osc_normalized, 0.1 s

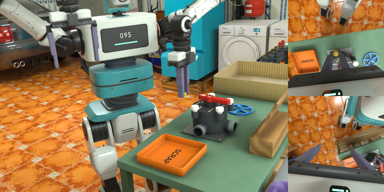R 290 -235 308, 0 0 -100, 0 100 0, 128. L 371 133 138, 1 0 -100, -50 87 0, 23. Camera 1325 -416 528, -87 35 -34, 40 91 -7

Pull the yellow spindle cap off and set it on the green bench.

[0.000, 0.000, 0.000, 0.000, 0.000, 0.000, -1.00, -0.028, -0.022, -0.132, 0.000, 0.000, 0.000, 1.00]
